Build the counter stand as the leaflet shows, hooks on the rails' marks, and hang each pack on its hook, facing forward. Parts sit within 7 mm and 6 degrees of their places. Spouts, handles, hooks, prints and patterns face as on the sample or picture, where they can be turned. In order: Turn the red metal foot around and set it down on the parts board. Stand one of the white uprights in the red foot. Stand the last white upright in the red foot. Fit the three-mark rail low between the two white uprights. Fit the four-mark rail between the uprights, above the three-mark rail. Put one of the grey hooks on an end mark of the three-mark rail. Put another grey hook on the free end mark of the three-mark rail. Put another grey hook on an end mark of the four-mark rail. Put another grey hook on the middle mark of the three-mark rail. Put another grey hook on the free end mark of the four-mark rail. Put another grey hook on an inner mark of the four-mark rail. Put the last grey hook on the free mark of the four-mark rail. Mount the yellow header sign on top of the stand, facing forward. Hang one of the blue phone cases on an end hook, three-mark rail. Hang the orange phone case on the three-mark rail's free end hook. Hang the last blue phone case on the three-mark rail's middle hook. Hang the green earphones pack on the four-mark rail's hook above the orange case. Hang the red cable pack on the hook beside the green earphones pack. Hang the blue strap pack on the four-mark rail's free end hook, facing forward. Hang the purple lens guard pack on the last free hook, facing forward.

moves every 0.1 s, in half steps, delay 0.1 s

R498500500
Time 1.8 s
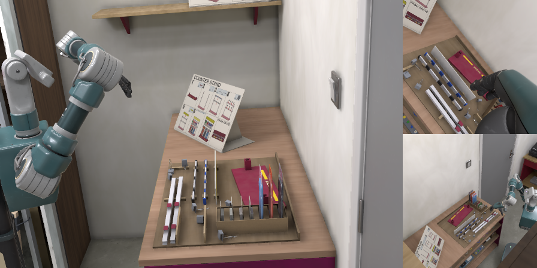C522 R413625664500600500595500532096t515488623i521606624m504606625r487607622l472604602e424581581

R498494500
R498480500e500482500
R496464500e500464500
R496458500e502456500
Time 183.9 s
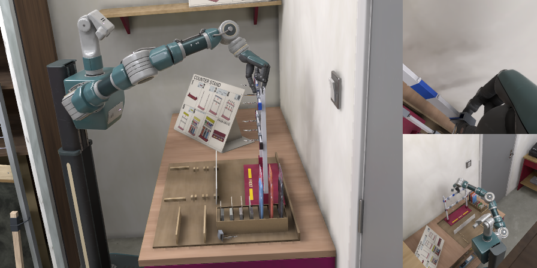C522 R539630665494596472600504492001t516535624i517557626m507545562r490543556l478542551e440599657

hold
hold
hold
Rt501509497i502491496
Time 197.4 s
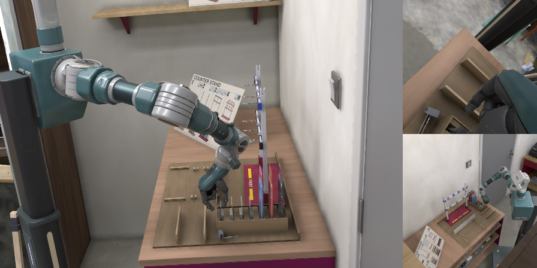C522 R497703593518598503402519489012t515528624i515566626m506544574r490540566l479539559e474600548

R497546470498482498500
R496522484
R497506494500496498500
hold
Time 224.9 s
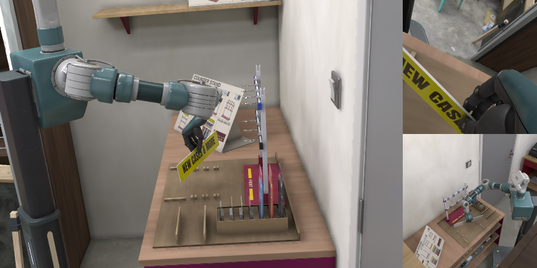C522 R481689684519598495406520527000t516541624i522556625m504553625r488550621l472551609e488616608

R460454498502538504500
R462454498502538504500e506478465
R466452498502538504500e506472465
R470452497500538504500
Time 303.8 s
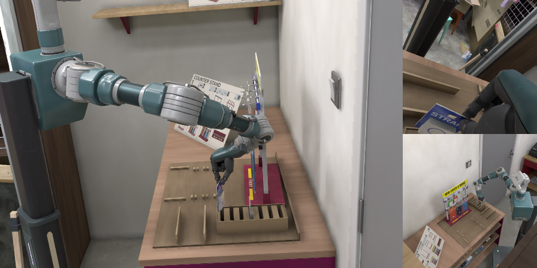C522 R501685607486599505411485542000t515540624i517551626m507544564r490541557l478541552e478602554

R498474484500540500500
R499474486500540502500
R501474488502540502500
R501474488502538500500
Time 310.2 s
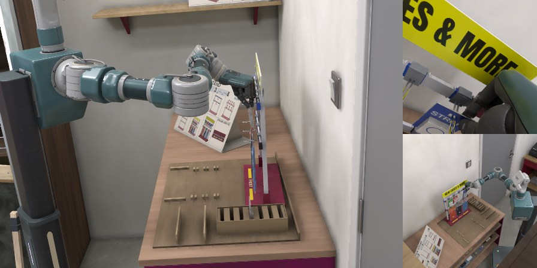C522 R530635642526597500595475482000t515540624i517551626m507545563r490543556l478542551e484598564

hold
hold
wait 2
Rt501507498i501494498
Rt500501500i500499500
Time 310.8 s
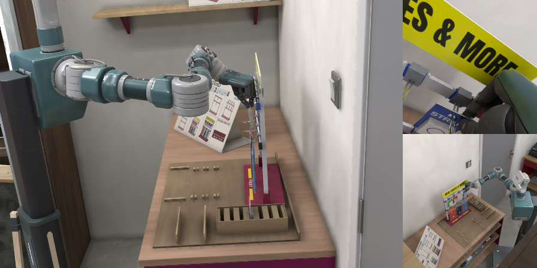C522 R530635642526597500595475482000t515540624i517551626m507545563r490543556l478542551e484598564

Rt500499500i500501500
Rt500498500i500501500
Rt500498500i500502500
Rt501497500i500502500
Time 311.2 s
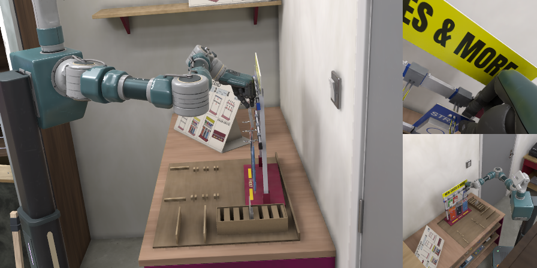C522 R530634642526597500595475482000t515538624i517553626m507545563r490543556l478542551e484598564

Ri500503500
Rt500499500i499504500m500499503r500498502l500499502
Rm500500504r500498506l500499503
Rm500497506r500499504l500499503
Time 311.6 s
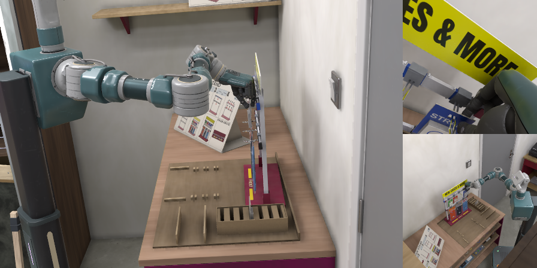C522 R530635642526597500595475482000t516536624i516556626m507544564r490542556l478541552e484598564

R494492501m500499506r500500503l501499505
R494480501m500500505r500500505l501499504
R492466501m500501504l501499504
R490460501r500500504
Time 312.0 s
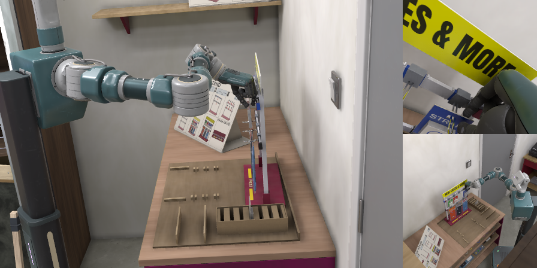C522 R529633642526597500595474482000t515536624i516558626m507543571r490541562l479540557e484598564

R476464503t500497500i500503500m500500502r500500502
R452476503l500500501
R438494499498492500500
R443512492496476500500
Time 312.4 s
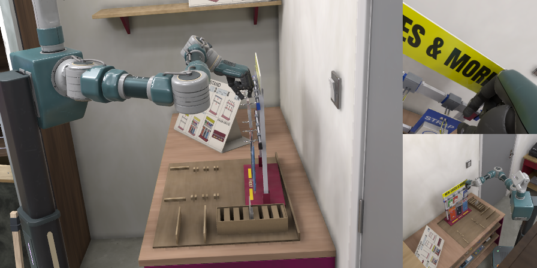C522 R525626643526597501595474482003t515534624i516560626m507543574r490541566l479539559e484596565

R458524486496466502500
R476528484496462502500
R486528485496460502500
R490528485496460502500
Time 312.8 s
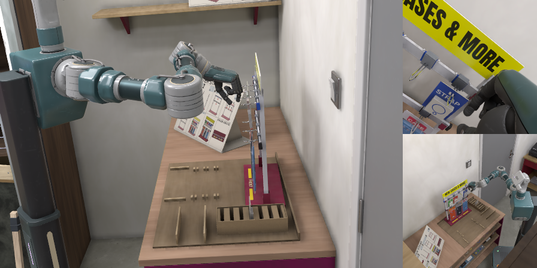C522 R516630640525597503597475503004t515533624i516561626m507543574r490541566l479539560e479597555

R489528487496460502500
R489528487496460502500
R490528485496460502500
R492526485498460500500
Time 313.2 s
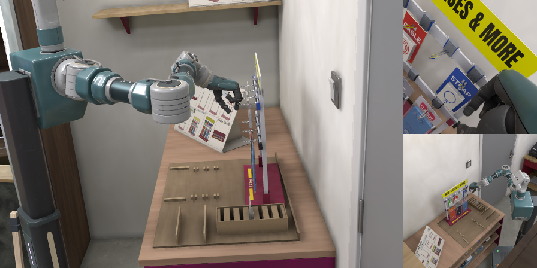C522 R514637638521598507592478532004t515533624i516561626m507543574r490541566l479539560e471595544

R492528485498462500500
R493528487496462500500
R495528487496460500500
R495528487496460500500
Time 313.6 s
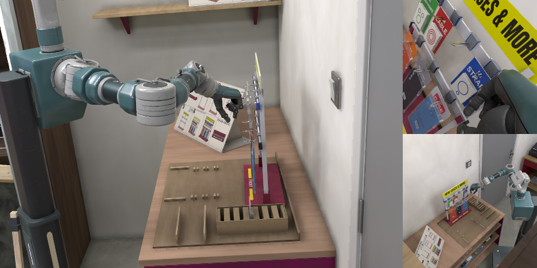C522 R513643634518598510580480557004t515533624i516561626m507543574r490541566l479539560e463593536

R494528485496460500500
R495528487496460500500
R497528486496460498500
R497530486496460498500
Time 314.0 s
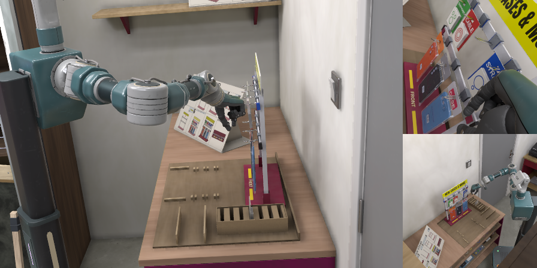C522 R513649631514598512560482578004t515533624i516561626m507543574r490541566l479539560e459592532

R497528486496460498500
R497528486496460496500
R497522490498468496500
R496510496500482498500
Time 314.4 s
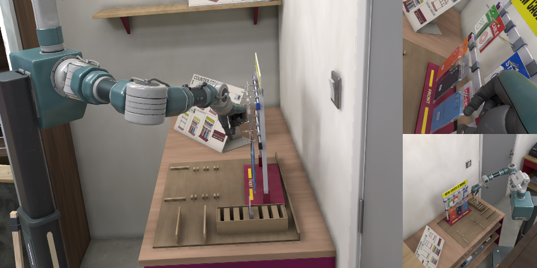C522 R513655628512599512536484592004t515533624i516561626m507543574r490541566l479539560e459591532

hold
hold
hold
R497512494498484498500
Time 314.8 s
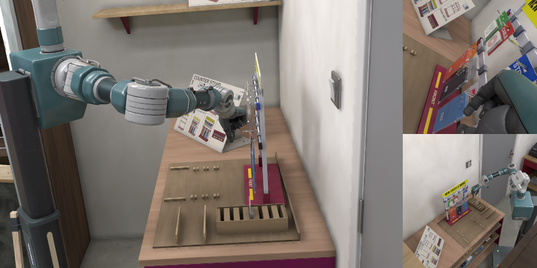C522 R513656628511598513529484594004t515533624i516561626m507543574r490541566l479539560e459592532

R499524488496468498500
R501530486496462498500
R501528488496460496500
R501528488498460496500
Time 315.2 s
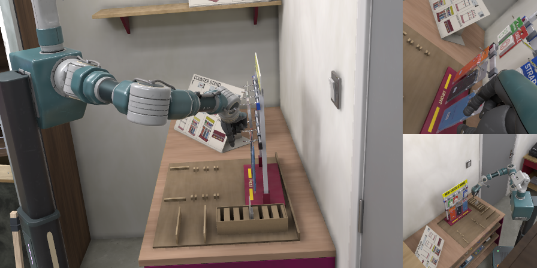C522 R513661625510599513512486598004t515533624i516561626m507543574r490541566l479539560e461593534

R501528488498460496500
R502528486498460496500
R502528486497460494500
R502528486497460494500
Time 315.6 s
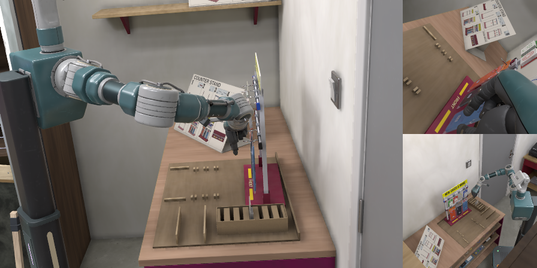C522 R514667623508599514483488598004t515533624i516561626m507543574r490541566l479539560e465595537

R504528485497460494500
R504528485498460496500e529512529
R506528485498462496500
R509526487499462494500
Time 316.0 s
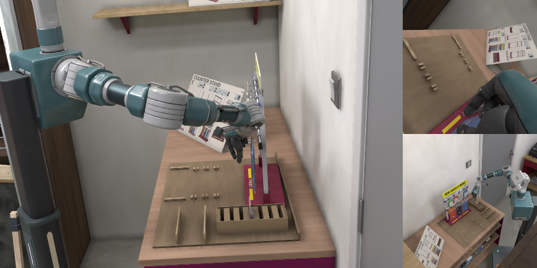C522 R515673619507599515455490589004t515533624i516561626m507543574r490541566l479539560e469599542

R506530485500460496500
R506530485500460496500
R508528485499460494500
R509528487499462494500
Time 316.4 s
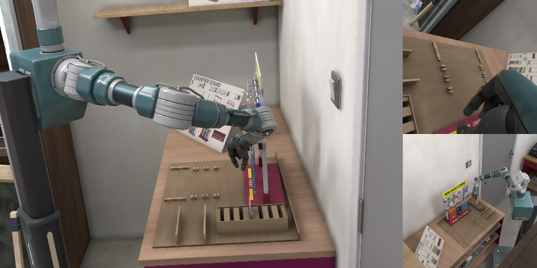C522 R517679616505598517432491573004t515533624i516561626m507543574r490541566l479539560e475602549

R508528485499462494500
R510530485500460496500
R510528485500460496500
R513528487500462496500e521516548
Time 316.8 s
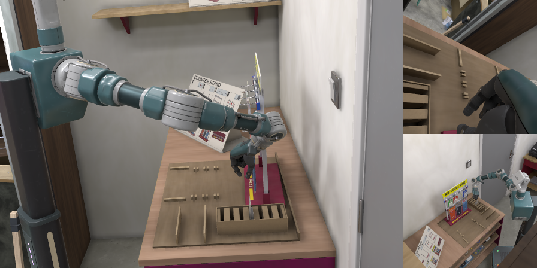C522 R520685613504598518414494551004t515533624i516561626m507543574r490541566l479539560e479606557

R512528485501462494500e523516548
R513526487501462494500
R509526487502464496500
R507520489500472498500
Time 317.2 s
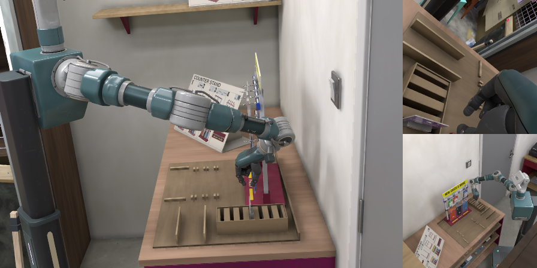C522 R523691610501598520403496525004t515533624i516561626m507543574r490541566l479539560e483610566

R503514494500480498500
R500506496
hold
hold
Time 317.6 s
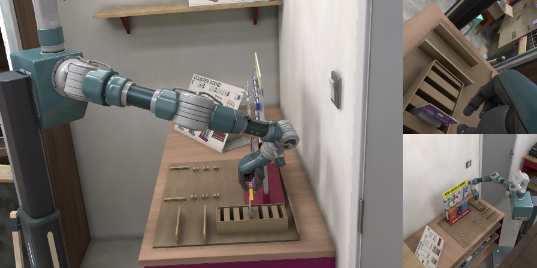C522 R525695609499598521401497510004t515533624i516561626m507543574r490541566l479539560e484612571

hold
R494508503498500498500
R490520503
R488530503498500500500
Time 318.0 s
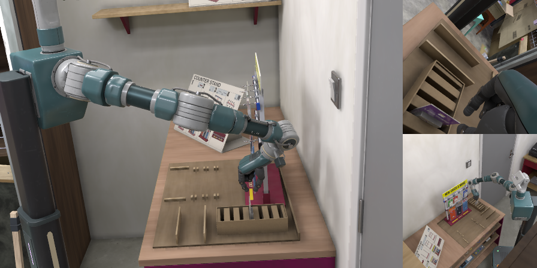C522 R525695608500598520401498510004t515533624i516561626m507543574r490541566l479539560e484612571

R490534505498500500500
R492532505
R492524505
R494514503
